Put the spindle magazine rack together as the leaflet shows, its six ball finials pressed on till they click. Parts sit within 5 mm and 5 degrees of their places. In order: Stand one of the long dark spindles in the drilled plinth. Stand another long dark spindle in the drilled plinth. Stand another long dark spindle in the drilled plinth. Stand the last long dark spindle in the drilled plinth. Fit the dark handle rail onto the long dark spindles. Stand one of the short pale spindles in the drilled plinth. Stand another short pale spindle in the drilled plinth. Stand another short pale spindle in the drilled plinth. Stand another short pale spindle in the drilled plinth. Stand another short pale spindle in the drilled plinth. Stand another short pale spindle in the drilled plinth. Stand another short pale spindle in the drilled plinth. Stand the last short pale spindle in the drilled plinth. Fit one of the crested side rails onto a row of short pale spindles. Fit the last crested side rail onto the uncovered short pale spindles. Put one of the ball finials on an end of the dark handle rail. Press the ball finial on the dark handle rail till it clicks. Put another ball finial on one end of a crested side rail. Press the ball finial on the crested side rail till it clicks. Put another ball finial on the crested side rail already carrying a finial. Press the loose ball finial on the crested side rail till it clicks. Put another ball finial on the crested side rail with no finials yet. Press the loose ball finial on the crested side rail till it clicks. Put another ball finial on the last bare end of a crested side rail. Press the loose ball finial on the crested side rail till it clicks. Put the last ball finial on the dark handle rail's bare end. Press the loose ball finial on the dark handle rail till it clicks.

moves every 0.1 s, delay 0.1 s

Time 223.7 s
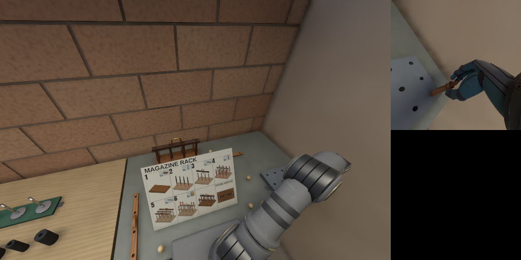C538 R654648346504600503585495552023t513522604i520558605m505557605e568571296

Rt500503499i500498499m500498499
Rt500499500i500500501m500499500
Rt500501500i500500501
Rt500504500i500498500m500498500
Rt500502501i500496500m500496501
Rt500503501i500494500
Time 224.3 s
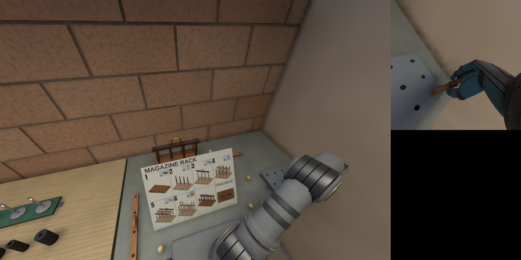C538 R655654346504600503585495552018t513525604i520556606m505555605e569576295

Rt500503500i500495500m501495500
Rt500502499i500499499m500499499
Rt500506498i499498499m500498498
Rt501508497i499498499m500497498
hold
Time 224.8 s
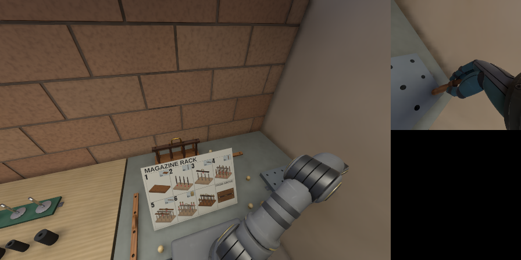C538 R655654346504600503585495552012t513527604i520552605m505552605e569576295

Ri500496499
hold
hold
R500488501
R500476501
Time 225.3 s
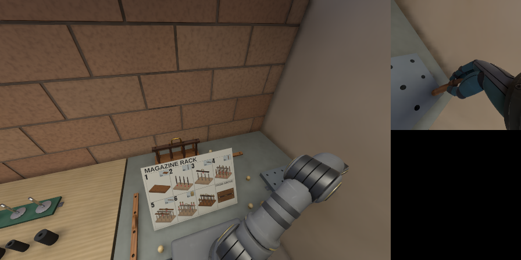C538 R655654346504600503585495552011t513528604i520552605m506552605e569576295

R500464501
R498460501
R494457502
R486456504
R469458509
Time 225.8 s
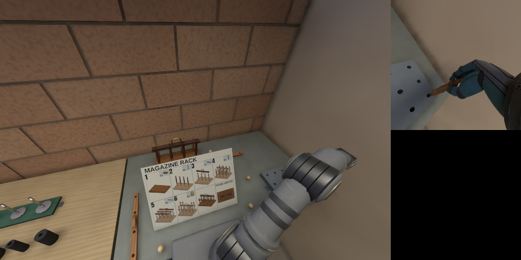C538 R655642346504600503585495552011t513528604i520552605m506552605e566572294

R452462514
R438470518
R431476520
R428482521
R427485521
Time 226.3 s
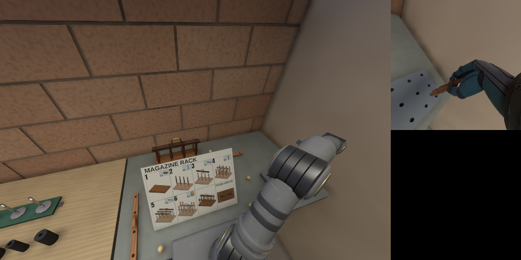C538 R634627352505600503585494552011t513528604i520552605m506552605e547561291

R427487521
R427488520
R427489520
R426491519
R426492519
